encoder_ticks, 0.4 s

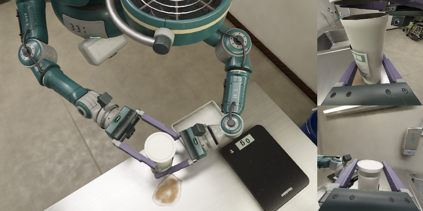R joints 70 -15 -80 53 -132 -8 17, 427 288 203, 37 92 13, 93 -37 0, 73. L joints 51 72 -63 73 -23 55 -92, 434 270 77, 52 -79 -34, -83 -55 0, 62. Torso joints 548. Camera 576 310 736, -43 -9 -90, -21 98 0
2839,1883,1140,2655,551,1958,2240,73,2628,2868,1334,2879,1785,2678,996,62,548

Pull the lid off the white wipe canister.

2880,1948,1263,2887,527,2228,2315,64,2714,2961,1353,2973,1659,2689,1034,52,549
